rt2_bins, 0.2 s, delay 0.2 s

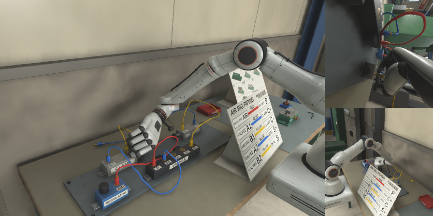R 661 400 65, 41 75 -52, -87 49 3, 1, tips 21 44 155, 26 74 158, 7 57 91, -14 59 85, -30 57 77. Base. Camera 2 839 627, 66 -63 -42, -67 -74 5

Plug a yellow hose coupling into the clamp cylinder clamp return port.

0 130 128 130 127 126 128 225 128 126 128 127 135 127 129 129 133 128 127 131 128 127 132 128 128 128
